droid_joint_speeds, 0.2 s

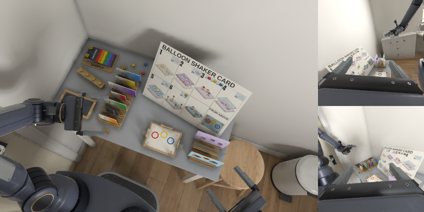R joints 86 10 26 112 54 99 46, 321 -341 329, 51 86 -7, 85 -52 -10, 110. L joints -19 8 -42 135 79 77 13, 362 101 328, 36 -93 -7, -88 -32 -34, 110. Torso joints 533. Base. Camera 187 -141 1109, 34 10 -94, 39 -92 4

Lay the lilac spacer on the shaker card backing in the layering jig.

[0.01, -0.03, 0.00, 0.03, 0.00, 0.02, -0.02, 0.00, 0.01, -0.02, -0.02, 0.01, -0.03, 0.02, 0.00, 0.00, 0.000, 0.070, -0.065, -0.10]
